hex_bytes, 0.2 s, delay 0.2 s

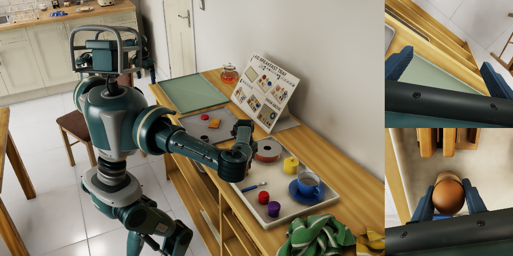R 155 932 1097, 0 100 1, 80 -1 60, 43. L -296 761 1668, 0 100 0, -72 0 69, 110. Base. Camera 976, -3 55 84, 100 6 0

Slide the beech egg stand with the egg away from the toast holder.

7BA7EA86B800800800A05800800800800800800000800800800
